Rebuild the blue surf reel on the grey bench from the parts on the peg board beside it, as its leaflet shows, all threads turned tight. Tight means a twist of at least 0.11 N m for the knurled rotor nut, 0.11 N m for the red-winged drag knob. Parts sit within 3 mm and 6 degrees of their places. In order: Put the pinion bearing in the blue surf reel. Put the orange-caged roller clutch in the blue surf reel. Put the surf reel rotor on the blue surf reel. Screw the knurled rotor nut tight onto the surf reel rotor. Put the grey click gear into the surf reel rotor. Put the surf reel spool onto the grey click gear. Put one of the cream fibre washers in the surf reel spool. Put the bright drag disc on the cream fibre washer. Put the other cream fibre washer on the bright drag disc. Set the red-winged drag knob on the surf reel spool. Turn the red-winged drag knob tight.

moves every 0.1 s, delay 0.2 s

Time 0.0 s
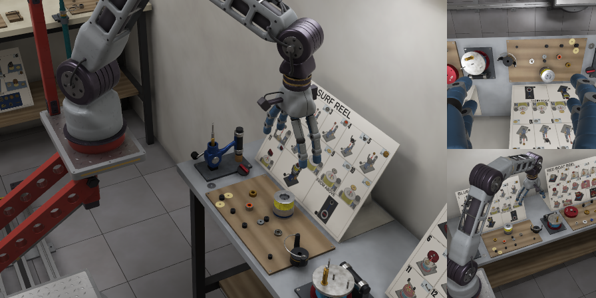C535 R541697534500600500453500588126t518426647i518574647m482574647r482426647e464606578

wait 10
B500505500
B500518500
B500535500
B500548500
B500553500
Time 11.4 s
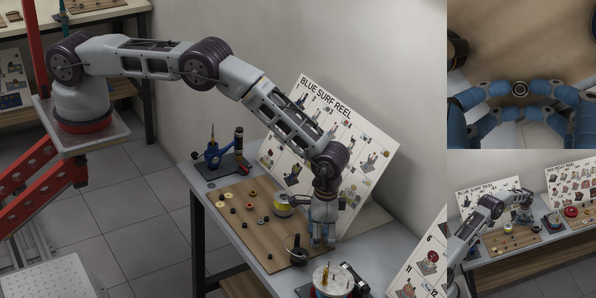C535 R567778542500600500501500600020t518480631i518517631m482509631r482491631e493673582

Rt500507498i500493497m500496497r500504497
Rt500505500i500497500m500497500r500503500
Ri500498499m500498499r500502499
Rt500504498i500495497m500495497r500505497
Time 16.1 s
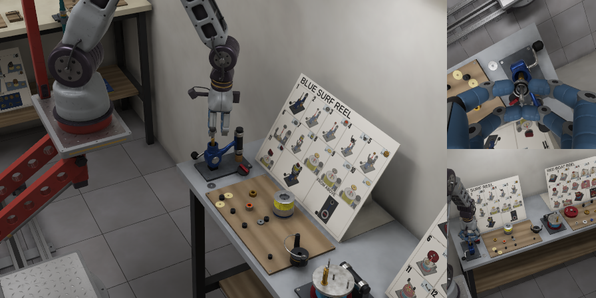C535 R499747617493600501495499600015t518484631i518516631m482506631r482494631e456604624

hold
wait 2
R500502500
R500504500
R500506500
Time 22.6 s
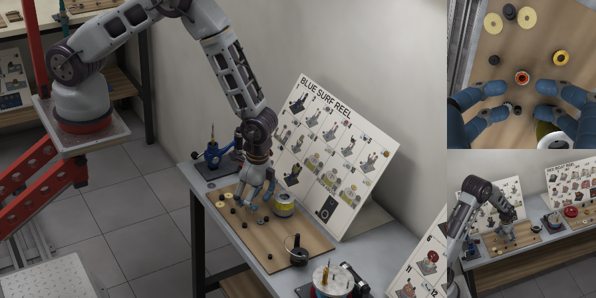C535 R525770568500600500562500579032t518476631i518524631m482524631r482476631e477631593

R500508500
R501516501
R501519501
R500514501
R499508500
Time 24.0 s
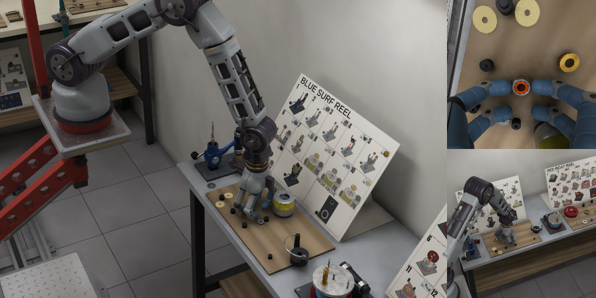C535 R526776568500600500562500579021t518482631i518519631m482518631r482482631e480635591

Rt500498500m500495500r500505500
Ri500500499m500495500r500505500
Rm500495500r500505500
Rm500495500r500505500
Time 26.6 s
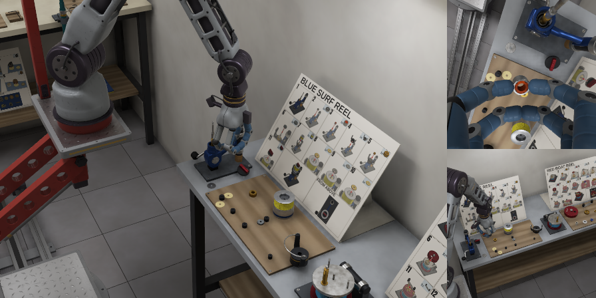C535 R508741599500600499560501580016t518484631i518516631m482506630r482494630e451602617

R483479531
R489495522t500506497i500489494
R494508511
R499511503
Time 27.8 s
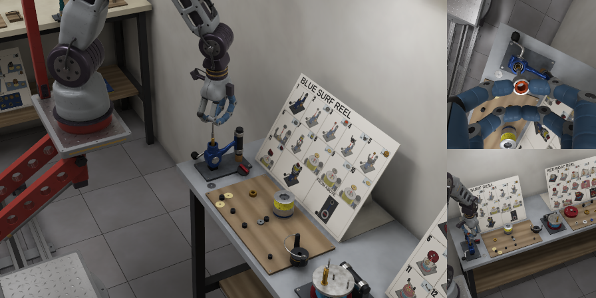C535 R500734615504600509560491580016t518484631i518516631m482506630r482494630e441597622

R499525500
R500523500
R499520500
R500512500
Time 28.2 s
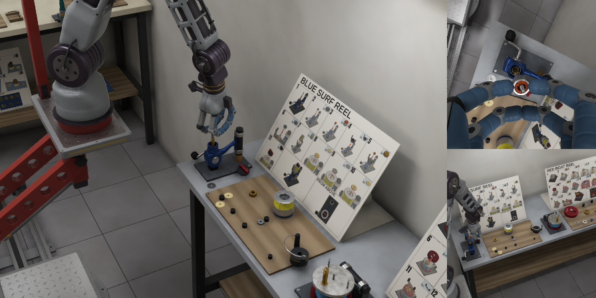C535 R500744615508599514559484579016t518484631i518516631m482506630r482494630e450602618

hold
hold
hold
R500501500
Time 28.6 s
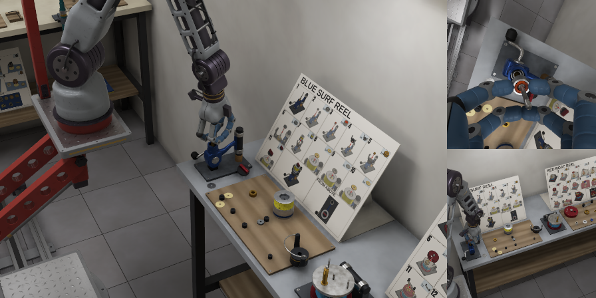C535 R500748615508599514559484579016t518484631i518516631m482506630r482494630e453603617

R500504500
R500506500
R500506500
R500505500
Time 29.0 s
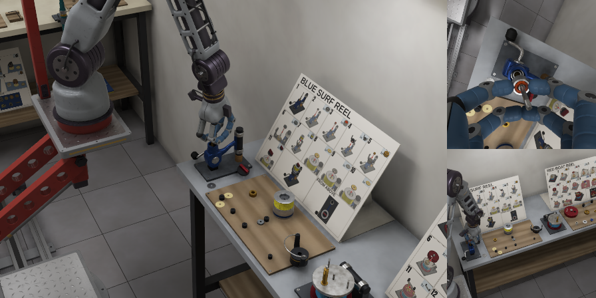C535 R500749615508599514559484579016t518484631i518516631m482506630r482494630e454604617

R500506500
R500506500
R501506500
R501506499
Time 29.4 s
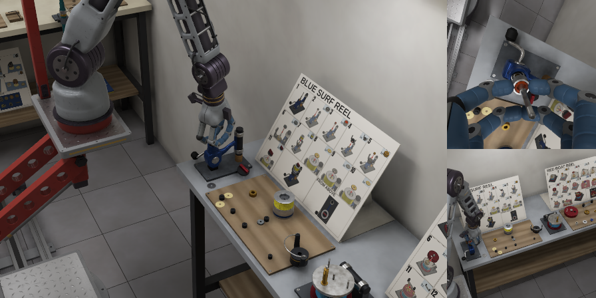C535 R500752615508599514559484579016t518484631i518516631m482506630r482494630e456605617

R501506499
R501506499
R501507500
R500507500
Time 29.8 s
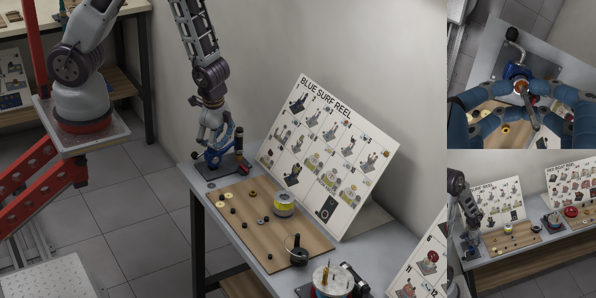C535 R500754615508599514559484579016t518484631i518516631m482506630r482494630e458606616

R500506500
R500506499
R501507499
R500500500t500505499
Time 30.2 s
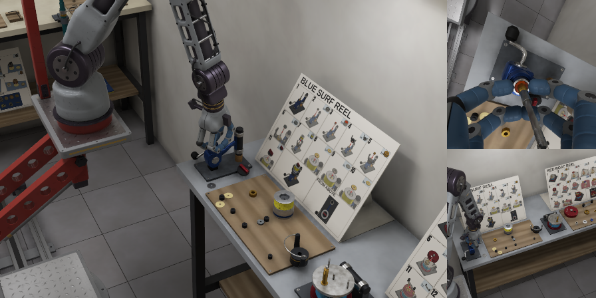C535 R500756615508599514559484579016t518484630i518516631m482506630r482494630e460608615

R501499501
Rt500506498i500489495
hold
hold
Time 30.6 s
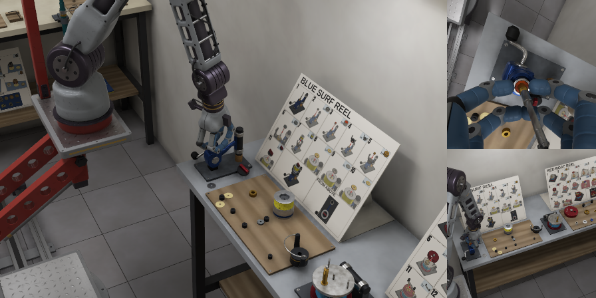C535 R500756615507599514559485579016t519484630i518516631m482506630r482494630e460608615

hold
R500500500
hold
hold
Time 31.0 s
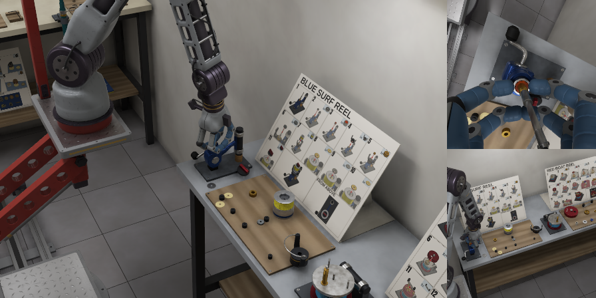C535 R500756615507599514559485579016t519484630i518516631m482506630r482494630e460608615

hold
R500500500
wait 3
Rm500493496r500507496
Rt500504498i500494498m500497498r500503498
R501501500t500501500i500499500m500501500r500499500
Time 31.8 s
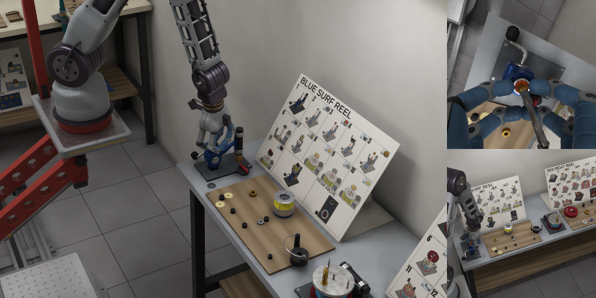C535 R500756615508599514559484579016t519485630i518516631m482506630r482494630e459607615

Rt500499500i500501500m500502500r500498500
Rm500502500r500498500
R501500500t500498501i500502500m500502500r500498500
Rt500498500i500502500
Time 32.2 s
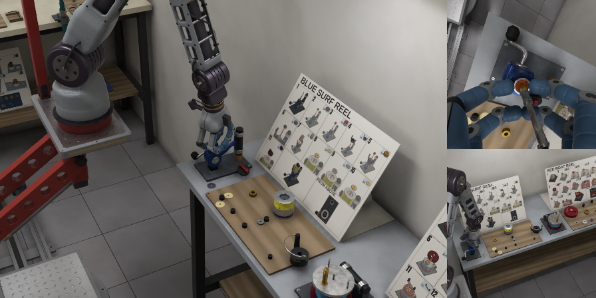C535 R500756615508599514559484579017t519484630i518517631m482508630r482492630e460608615

Rt500494500i500505500m500504500r500496500
R500500500t500490501i500507499m500511500r500489500
R500495500t500491500i500507499m500514500r500486500
R500484500t500494501r500490501
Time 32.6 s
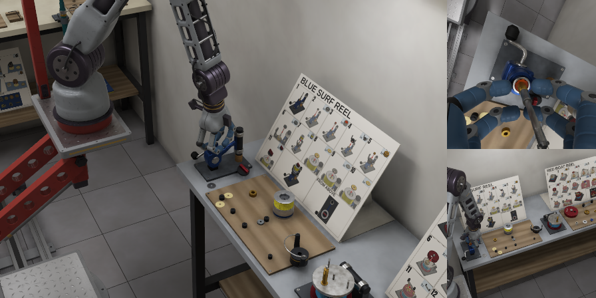C535 R500756615508599514559484579027t519479630i518522631m482512630r482487630e460608615

R500472500t500501500i500501500
R500461500t500503500i500499500
R500459500t500504500i500497500r500499500
R500463500t500502500
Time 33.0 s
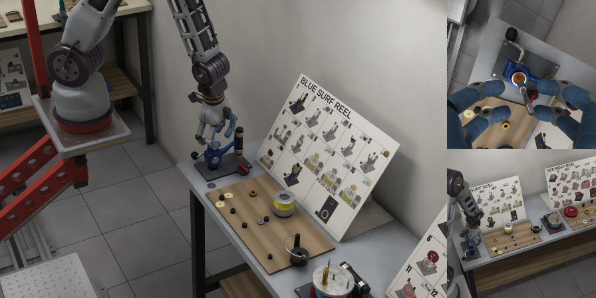C535 R500748615508599514559484579035t519474631i518525630m482523630r482478631e454604617

R500475500
R500487500
hold
hold
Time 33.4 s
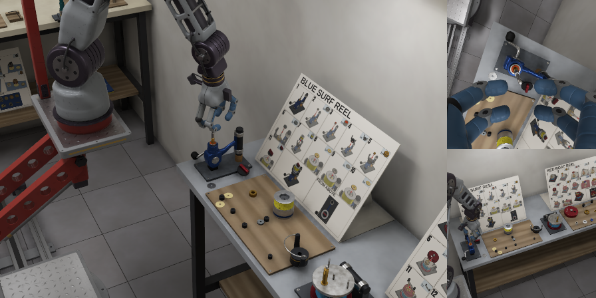C535 R500735615508599514559484579030t519477631i518523630m482523630r482477631e441597621

hold
Rt500499502i500502502m500501502r500498502
Rt500489510i500511510m500511510r500489510
Rt500473516i500529517m500529517r500471517
Rt500462514i500543514m500542514r500458514
Rt500465506i500538506m500537506r500462506
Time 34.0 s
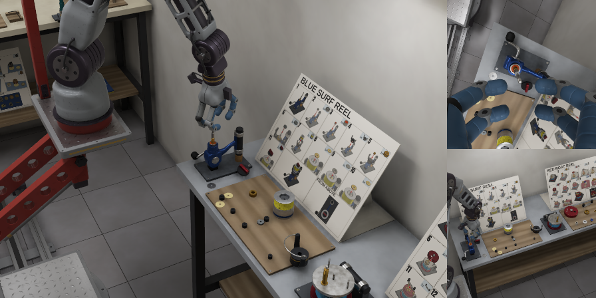C535 R500735615508599514559484579044t519470638i518530637m482530637r482470638e441597620

Rt500477500i500523499m500523500r500477499
Rt500488498
Ri500502499m500502499
hold
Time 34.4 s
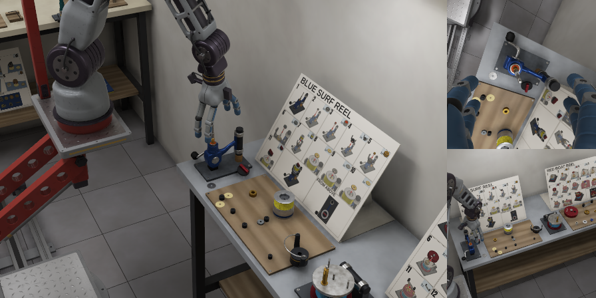C535 R500735615508599514559484579124t519431648i518572647m482572647r482428648e441597621

R501494498t500507500i500497500m500497500r500503500
R502483496500499500500t500511500i500494500m500494500r500507500
R509479486500497500500t500512500i500491500m500491500r500509500
R519488469499493501500t500509500i500490500m500490500r500510500
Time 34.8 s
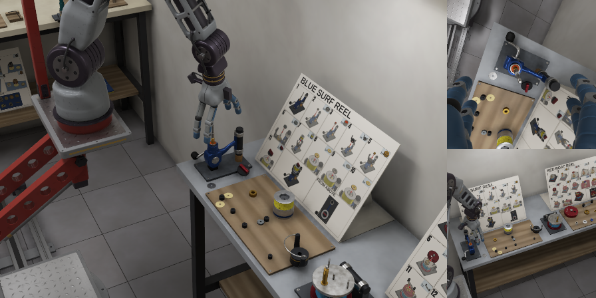C535 R500733614508599514559484579125t519431647i518572647m482572647r482428647e439596621

R529500455498490501500t500506500i500490500m500490500r500510500
R532508449497488501500t500504500i500496500m500496500r500503500
R532511449497488501500i500496500m500496500r500503500
R532513449497488501500t500498500i500497500m500497500r500503500
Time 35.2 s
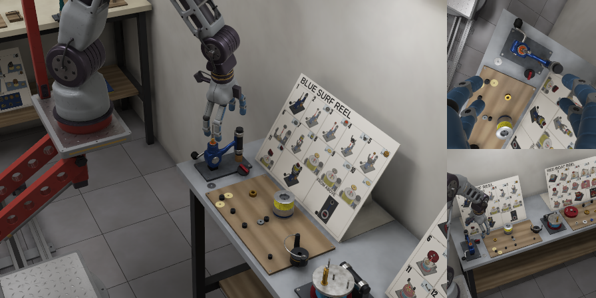C535 R508729601506599513550486585101t519443647i518559647m482559647r482441647e446600614

R532512450497489500500t500499500
R532512449497489500500i500497500m500497500
R531512449497489500500t500509501i500486501m500486501r500513501
R531512450497488500500t500501500i500500499m500500499r500501500
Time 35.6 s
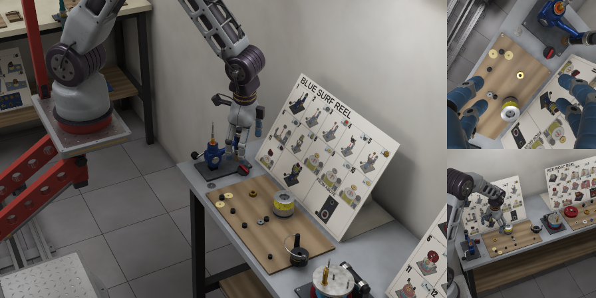C535 R519734583502599510537489592098t519442647i518557647m482557647r482443647e456607606

R531512450497489500500i500503499m500503499r500498499
R531512450497489500500t500497499
R531512450497489499500i500503500
R531512450497488499500
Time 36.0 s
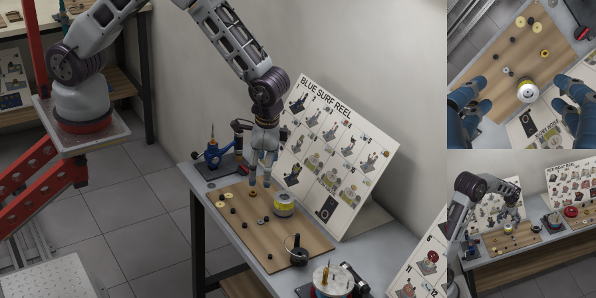C535 R533739559500600507521493598094t519444647i518554646m482554647r482446647e469623591

R531512450497488499500
R531512450497489499500
R529514452497489499500
R527519456497490499500
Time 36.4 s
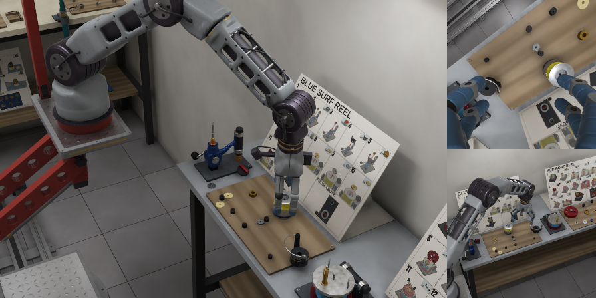C535 R545744539500600504504496600095t519444647i518556647m482556646r482444646e477640581

R520522466498492499500
R512522480
R505518493
hold
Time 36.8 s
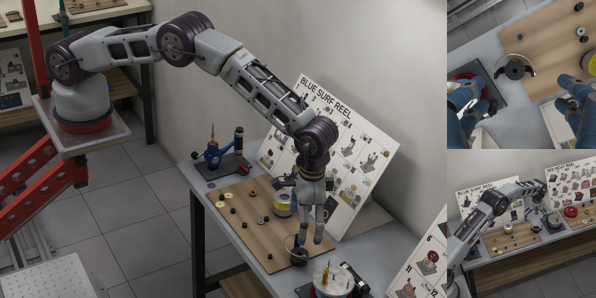C535 R555751522500600501491499600095t519444647i518556647m482556646r482444646e483659573

hold
R500500500
hold
R500501500
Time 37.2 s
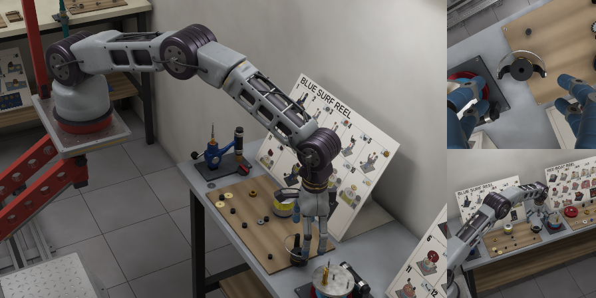C535 R555754522500600501491499600095t519444647i518556647m482556646r482444646e483660573

R501508501500499500500
R502517502499498500500
R502522502
R501518501500499500500
R500511500
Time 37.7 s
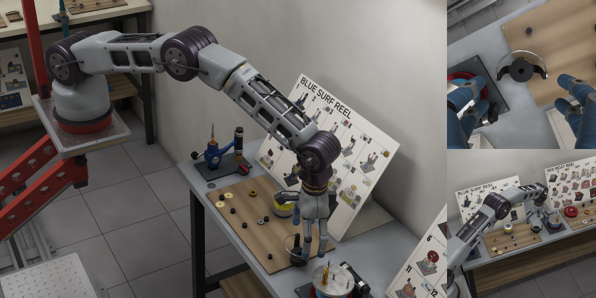C535 R556759522500600500490500599095t519444647i518556647m482556646r482444646e484663573

R500505500
hold
hold
Rt500505500i500497500m500496500r500504500
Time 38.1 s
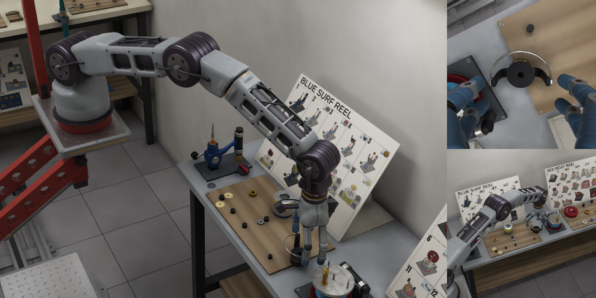C535 R556763522500600500489500599095t519445647i518556647m482555646r482444646e485665572

Rt500508500i500493500m500493500r500507500
Rt500511500i500490500m500490500r500510500
Rt500509500i500489500m500489500r500511500
Ri500489500m500488500r500511500
Rt500493500i500501500m500488500r500511500
Rt500498500i500496500m500497500r500503500
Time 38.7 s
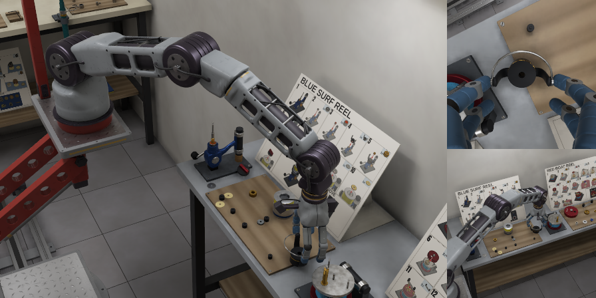C535 R556763522500600500489500599079t519454647i518549647m482544646r482455646e485665572

Rt500508500i500486500m500490499r500511499
Rt500521498i500471496m500478495r500523495
Rt500523497i500468494m500474493r500526493
Rt500524497i500466493m500479494r500521494
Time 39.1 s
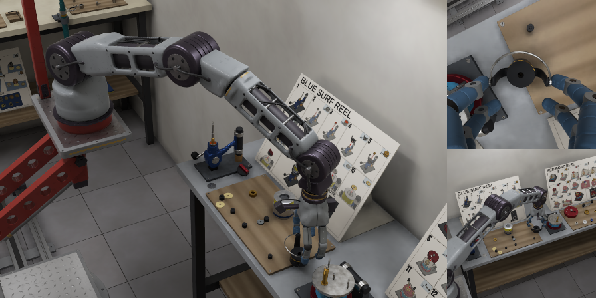C535 R556763522500600500489500599078t519452647i518545647m482533646r482466646e484665572

Rt500524497i500465493m500489498
Rm500497500r500504500
Rr500500501
hold
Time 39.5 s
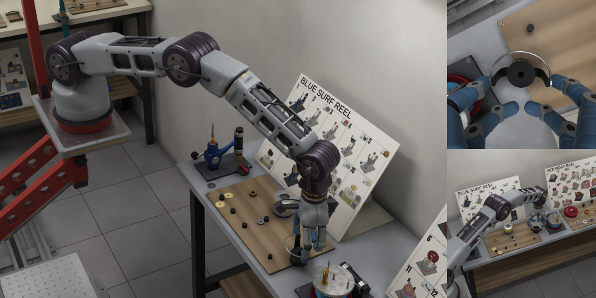C535 R556763522500600500489500599076t519453647i518545647m482509640r482491640e484665572

R500498500
R498490503
R495480509500499500500
R487475523500497500500
R479475537500496500500
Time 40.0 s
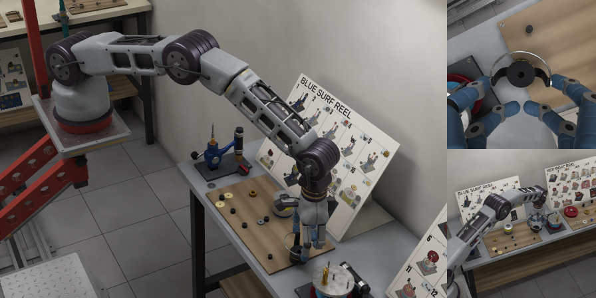C535 R555759523500600500489500599076t519453647i518545647m482510640r482490641e484661573

R473476545500495500500
R472477547500495501500
R473478547500494501500
R473477547500494501500
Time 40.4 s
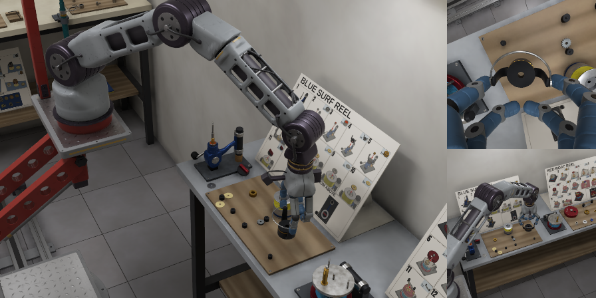C535 R546750540501600500482500598076t519453647i518545647m482510640r482490641e477639583

R472477547500495500500
R472477547501495500500
R473477547501495501500
R473478547501495501500
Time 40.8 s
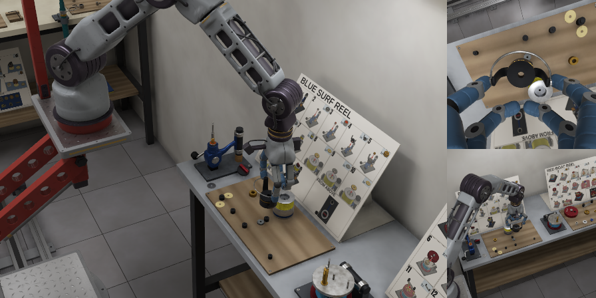C535 R535741559501600499475501597076t519453647i518545647m482510640r482490641e468621595

R473478547500495501500
R472477547500495501500
R473477547500494501500
R472477547501494500500
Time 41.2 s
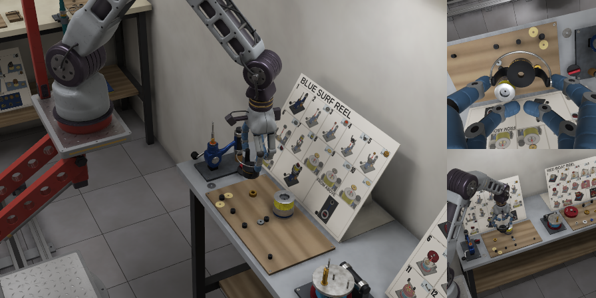C535 R524732579500600499468501595076t519453647i518545647m482510640r482490641e458608607

R472478547501495500500
R472478547501495501500
R473478547500495501500
R473478547500495501500
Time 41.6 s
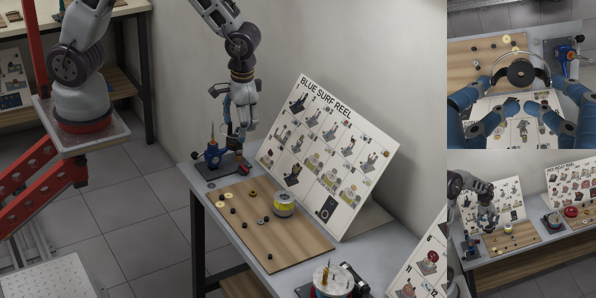C535 R513723598501600499461501592076t519453647i518545647m482510640r482490641e444599618

R474483544501495501500
R477491539501495501500
R484503526
R492512514
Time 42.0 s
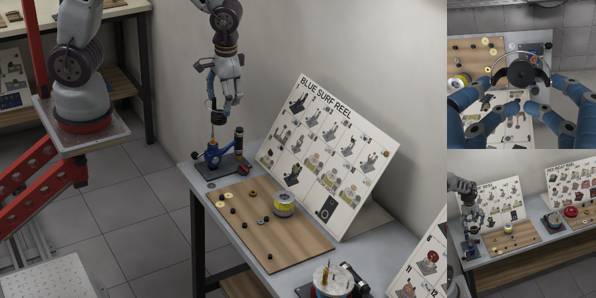C535 R502716616500600499455501589076t519453647i518545647m482510640r482490641e431593627

R498512504
R500505501
hold
hold
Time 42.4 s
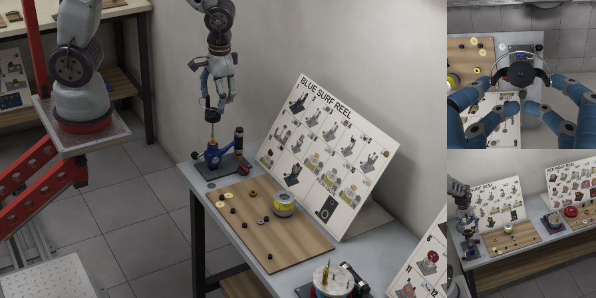C535 R500720619500600500454500589076t519453647i518545647m482510640r482490641e432593628

hold
R500510500
R500520500500499500500
R500527500
R499526500
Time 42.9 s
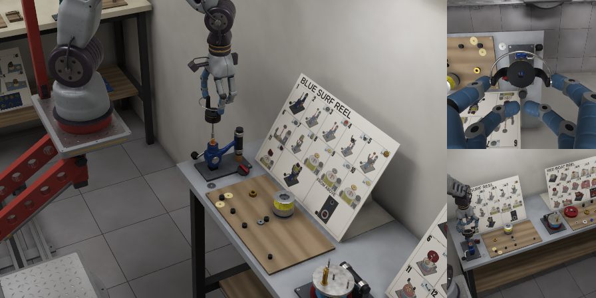C535 R500722619500600500454500589076t519453647i518545647m482510640r482490641e435594627

R500525500
R500521500
R500513500
hold
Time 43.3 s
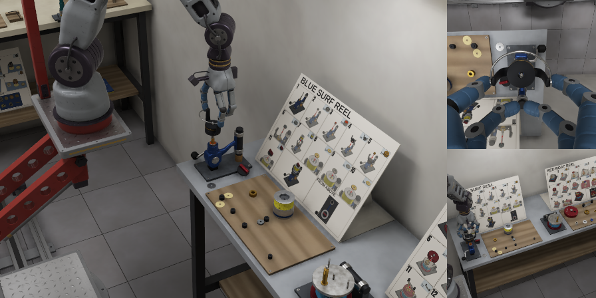C535 R500733619499600500453500588076t519453647i518545647m482510640r482490641e443597626

hold
hold
R500501500
R500503500
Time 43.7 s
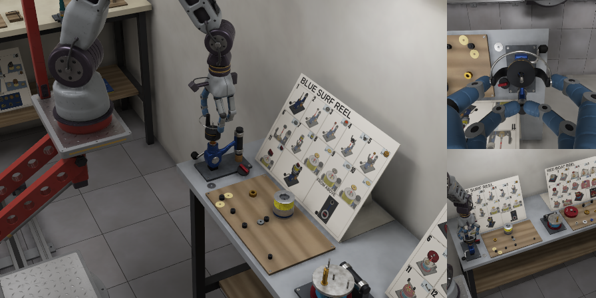C535 R500735619500600500453500588076t519453647i518545647m482510640r482490641e444598626

R500505500
R500506500
R500506500
R500506500
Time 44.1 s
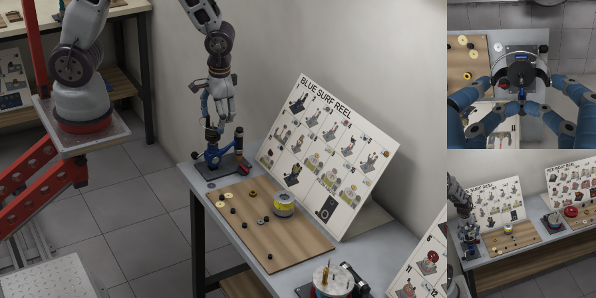C535 R500737619500600500453500588076t519453647i518545647m482510640r482490641e445598626

R500506500
R500506500
R500505500
R500505500
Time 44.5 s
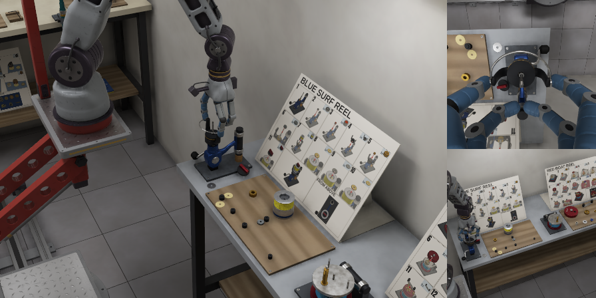C535 R500739619500600500453500588076t519453647i518545647m482510640r482490641e447599626

R500506500
R500507500
R500506500
R500505500500500499500
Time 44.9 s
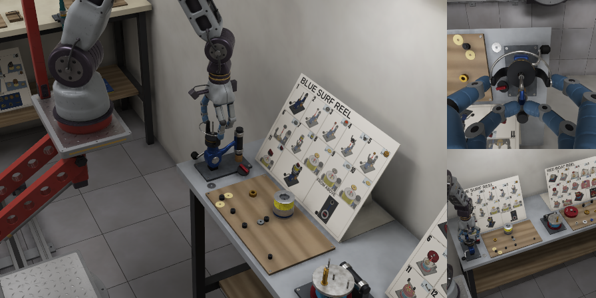C535 R500742619499600500453500588076t519453647i518545647m482510640r482490641e449600626

R500505500
R500506500
R500505500
R500503500
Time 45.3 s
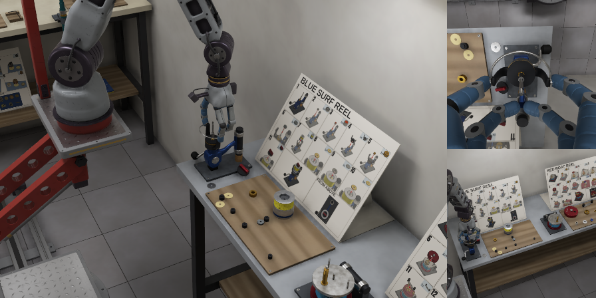C535 R500744619500600500453500588076t519453647i518545647m482510640r482490641e451601625

hold
hold
R500500500
hold
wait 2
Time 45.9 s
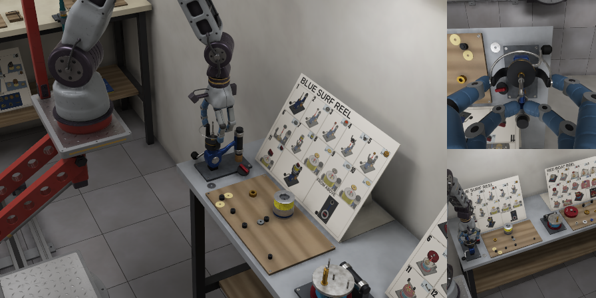C535 R500744619500600500453500588076t519454646i518545647m482510640r482490641e451601625

hold
R500500500
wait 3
R500502500t500519498i500472495
R500503500t500507500i500489500
Rt500499500i500500501
Ri500500501m500501500r500499500
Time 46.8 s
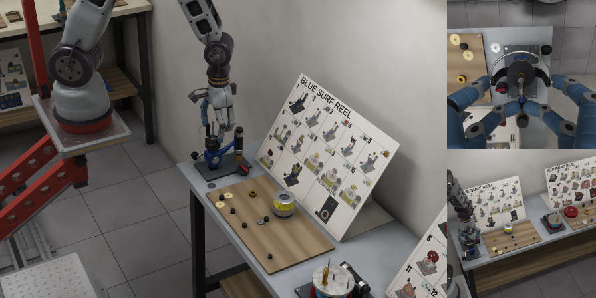C535 R500744619500600500453500588076t519453646i518545646m482510640r482490641e451601625

Rt500499500i500499500m500502500r500498500
Rt500499500i500500499
Rt500498500i500502499m500503500r500497500
Rt500494500i500506500m500511503r500489503
